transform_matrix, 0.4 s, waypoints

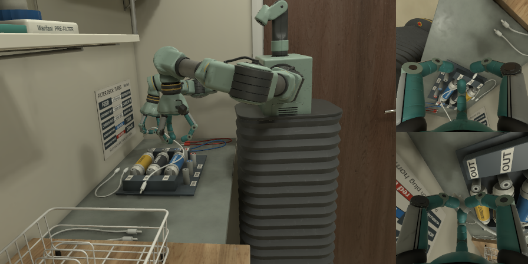R 614 -131 143, 27 12 -96, -60 79 -7, 13, tips 0 -14 131, 13 6 130, -13 7 131. L 407 376 255, 0 0 -100, 57 82 0, 32, tips 0 24 133, 21 -12 133, -21 -12 133. Base. Camera 269 1345 552, 7 -96 -27, -100 -5 -6
right matrix: -0.750 -0.604 0.268 0.614 -0.597 0.794 0.118 -0.131 -0.284 -0.072 -0.956 0.143; gripper: 0.013; thumb: 0.000 -0.014 0.131; index: 0.013 0.006 0.130; middle: -0.013 0.007 0.131
left matrix: -0.821 0.571 -0.003 0.407 0.571 0.821 0.001 0.376 0.003 -0.001 -1.000 0.255; gripper: 0.032; thumb: 0.000 0.024 0.133; index: 0.021 -0.012 0.133; middle: -0.021 -0.012 0.133
base: 0.000 0.000 0.000

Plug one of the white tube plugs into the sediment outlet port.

right matrix: -0.878 -0.464 0.120 0.605 -0.402 0.849 0.343 -0.120 -0.261 0.253 -0.932 0.148; gripper: 0.000; thumb: 0.000 -0.013 0.131; index: 0.002 0.005 0.123; middle: -0.003 0.005 0.125
